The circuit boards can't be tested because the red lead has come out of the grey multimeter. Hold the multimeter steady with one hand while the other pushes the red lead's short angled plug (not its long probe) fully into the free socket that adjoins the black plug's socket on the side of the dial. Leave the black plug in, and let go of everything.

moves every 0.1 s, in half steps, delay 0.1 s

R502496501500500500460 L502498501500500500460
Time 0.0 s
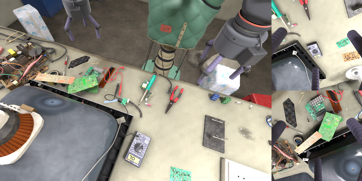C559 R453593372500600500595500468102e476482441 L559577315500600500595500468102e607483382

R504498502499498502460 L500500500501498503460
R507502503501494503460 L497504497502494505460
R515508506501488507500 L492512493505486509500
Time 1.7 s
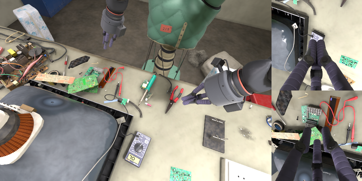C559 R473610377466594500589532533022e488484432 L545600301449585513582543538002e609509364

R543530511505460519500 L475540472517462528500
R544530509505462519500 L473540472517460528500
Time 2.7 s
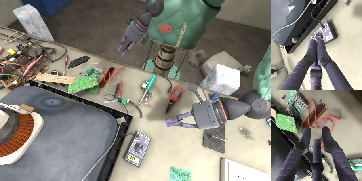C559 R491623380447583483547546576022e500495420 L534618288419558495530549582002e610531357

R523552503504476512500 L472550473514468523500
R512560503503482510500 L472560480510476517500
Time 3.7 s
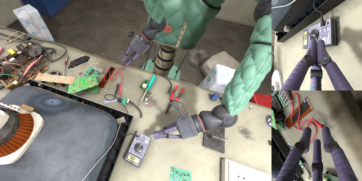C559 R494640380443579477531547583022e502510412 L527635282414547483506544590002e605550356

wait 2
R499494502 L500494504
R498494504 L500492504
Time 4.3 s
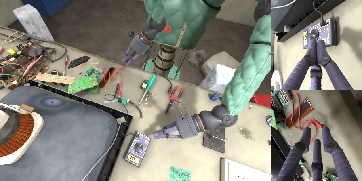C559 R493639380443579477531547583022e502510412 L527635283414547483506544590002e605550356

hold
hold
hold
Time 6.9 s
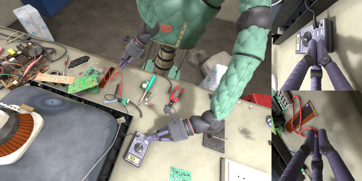C559 R488643377443578475531548582008e497513412 L522644281412545483506545589002e600563357

hold
hold
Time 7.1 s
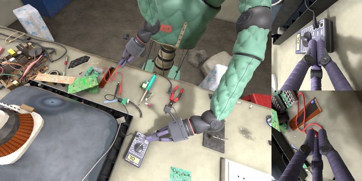C559 R488640376443579475531548582008e497511413 L522644281412545483506545589002e600563357

hold
hold
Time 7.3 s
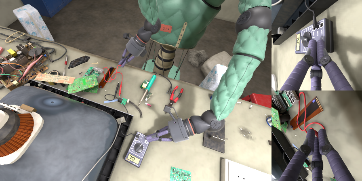C559 R488640376443579475531548582008e497511413 L522644281412545483506545589002e600563357

R503486497
R509470495499498502500
R516444487499494502500
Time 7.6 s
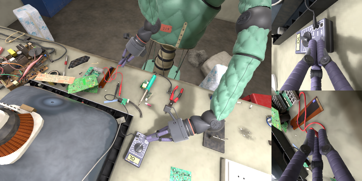C559 R488639376443578475531548582008e498510413 L522644281412545483506545589002e600563357

R525420482501490503500
R532400474501484503500
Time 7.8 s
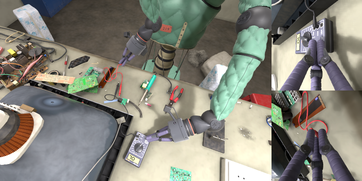C559 R489635375443578474529549582008e500505415 L522644281412545483506545589002e600563357

R541390467503480503500
R551394454502476505500
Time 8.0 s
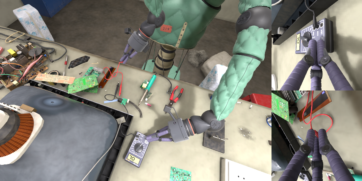C559 R492627373444578472525549584008e502498418 L522644281412545483506545589002e600564357

R561406441504472506500
R573422426503466508500
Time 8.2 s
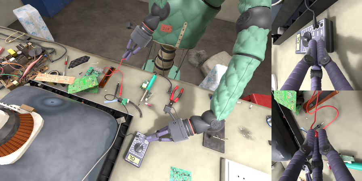C559 R496618369445577468518548586008e506492420 L522644281413545483506545589002e600564357

R579436413503460508500
R581450403503458508500
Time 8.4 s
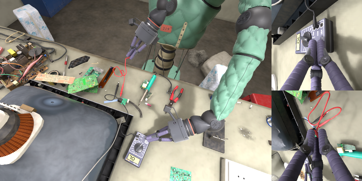C559 R502612363446576464509547588008e510489420 L522644281412545483506545589002e600564357

R574462398503456508500
R558476390503458508500
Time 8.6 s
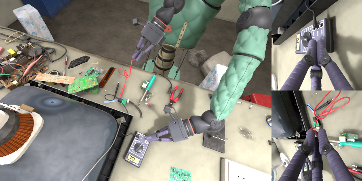C559 R509608355449576459497546589008e513488419 L522644281412545483506545589002e600563357

R539492384503458508500
R520508376503460508500
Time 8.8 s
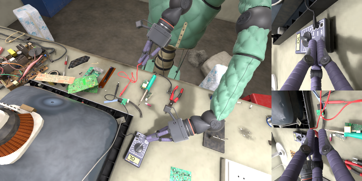C559 R513606346452575454486545588008e515490416 L522644281412545483506545589002e600563357

R505522370503460508500
R498530367503460508500
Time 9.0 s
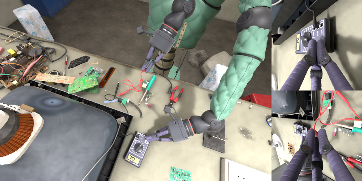C559 R515607336456575450475543587008e515493411 L522644281413545482506545589002e600563357

R492534367501460507500
R489536368501460507500
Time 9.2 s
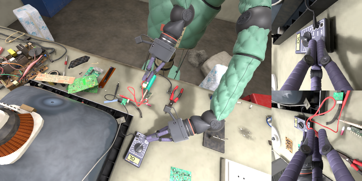C559 R515610325460574446465541584008e514498407 L522644281413545482506545589002e600563357

R486540371501462507500
R482548374501462507500
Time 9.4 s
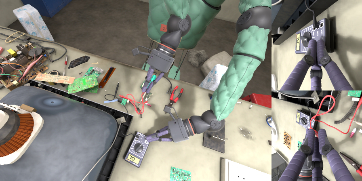C559 R515613314465574443455540580008e513504402 L522644281413545482505545589002e600563357

R476554378501462507500
R472562383501462507500
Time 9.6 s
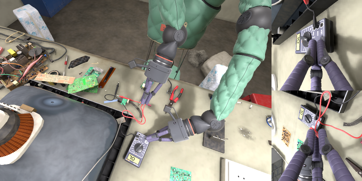C559 R513617304469574440446538575008e512511397 L522644281413545482505545589002e600563357

R469568390501464507500
R475574403501468507500
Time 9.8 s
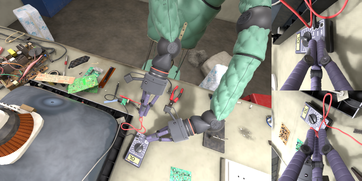C559 R511622294474574438438536569008e511519393 L522644281413545482505545589002e600563357

R479574418500472504500
R487570441500480504500
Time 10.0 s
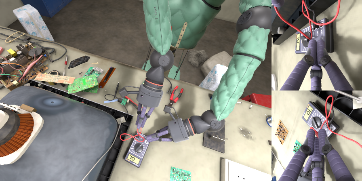C559 R510628286478574437431534564008e510528389 L522644281413545482505545589002e600563357

R492560462499486502500
R497544481
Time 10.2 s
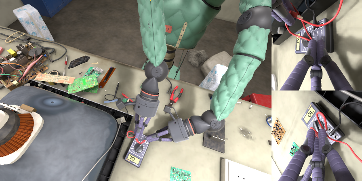C559 R509634281481574436427533559008e510534387 L522644281413545482505545589002e600563357

R497528492
hold
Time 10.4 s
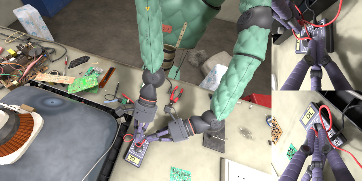C559 R508637279482574435426533558008e510538387 L522644281413545482505545589002e600563357

hold
hold
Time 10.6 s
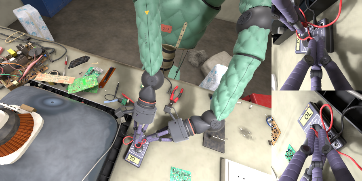C559 R508638279483574435426533558008e510539387 L522644281413545482505545589002e600563357

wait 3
R500500504
hold
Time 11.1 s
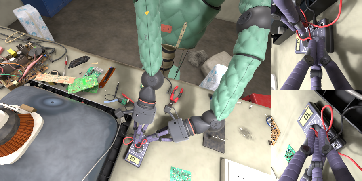C559 R508639279483574435426533558008e510539387 L522644281413545482505545589002e600563357

hold
hold
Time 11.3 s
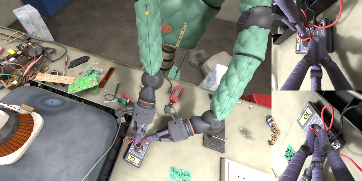C559 R508639279483574435426533558008e510539387 L522644281413545482506545589002e600563357

hold
R501500503
R501500503501500503500
R501502503
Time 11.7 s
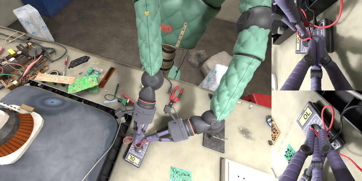C559 R508639279482574435426533558008e510539387 L522644281413545482506545589002e600563357

R501502503
R501504503
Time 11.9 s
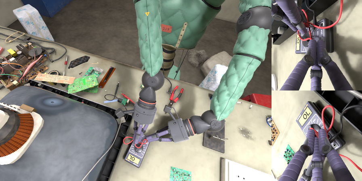C559 R509639279482574435425532558008e511539386 L522644281412545482506545589002e600563357

R499506502
R499506502
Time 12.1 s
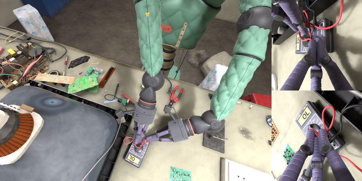C559 R509640279482574435425532558008e511540386 L522644281413545482506545589002e600563357

R499506502
R499504502
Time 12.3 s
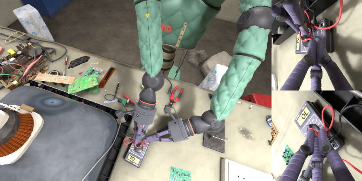C559 R509641279482574435425532558008e511540386 L522644281413545482506545589002e600563357

R498506504
R500508504
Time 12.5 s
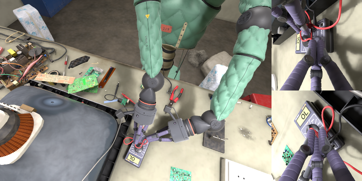C559 R509641279482574435425532558008e511541386 L522644281413545482506545589002e600563357

R500510504
hold
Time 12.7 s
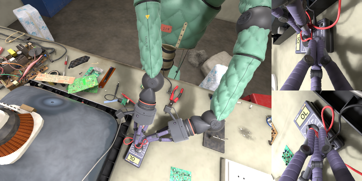C559 R509641279482574435425532558008e511541386 L522644281413545482506545589002e600563357

hold
hold
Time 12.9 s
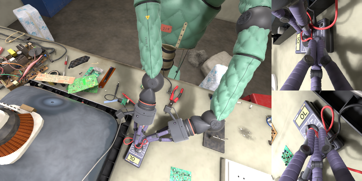C559 R509642279482574435425532558008e511541386 L522644281413545482506545589002e600563357

R500500504501500498510
R499498502501500498508
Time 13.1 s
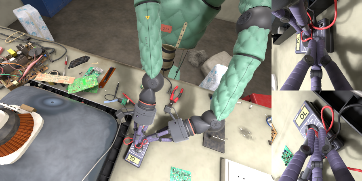C559 R509642279482574435425533558008e511541386 L522644281413545482506545589002e600563357

hold
hold
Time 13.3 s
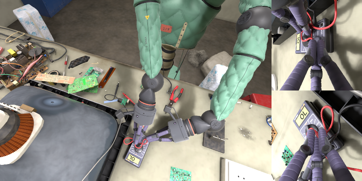C559 R508642279482574435425533558013e511541386 L522644281412545482506545589002e600563357

R501496503
R500494504
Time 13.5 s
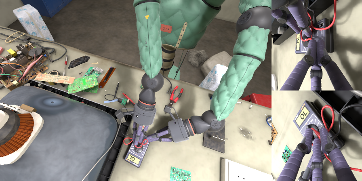C559 R509641279482574435425533558016e511541386 L522644281412545482506545589002e600563357

R500486504
R500478504
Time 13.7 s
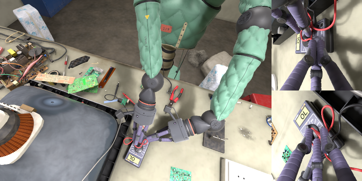C559 R509641279482574435425533558016e511541386 L522644281412545482506545589002e600563357

R503476503
R505478504500500500484
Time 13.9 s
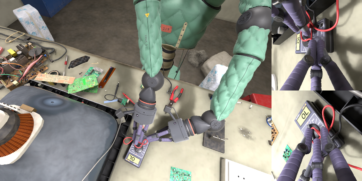C559 R509639279482574435425533558016e510539387 L522644281413545482506545589002e600563357

R508488507
R508492507
